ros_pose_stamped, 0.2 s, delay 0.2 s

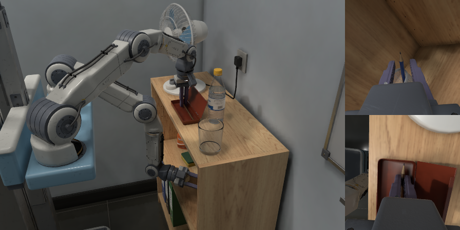R 738 221 897, 0 17 -99, 100 2 0, 6. L 783 11 607, 83 -54 -14, -51 -65 -56, 29. Camera 421 -946 1497, 20 86 -48, 97 -24 -3
right_pose: {position: {x: 0.7377, y: 0.2211, z: 0.8972}, orientation: {x: -0.696, y: -0.713, z: -0.059, w: 0.060}}
right_gripper: {position: 0.0056}
left_pose: {position: {x: 0.7833, y: 0.0113, z: 0.6073}, orientation: {x: -0.628, y: 0.420, z: -0.655, w: 0.011}}
left_gripper: {position: 0.0292}

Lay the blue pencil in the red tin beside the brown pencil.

right_pose: {position: {x: 0.7373, y: 0.2216, z: 0.8963}, orientation: {x: -0.696, y: -0.713, z: -0.060, w: 0.064}}
right_gripper: {position: 0.0206}
left_pose: {position: {x: 0.7833, y: 0.0114, z: 0.6074}, orientation: {x: -0.628, y: 0.420, z: -0.655, w: 0.011}}
left_gripper: {position: 0.0002}
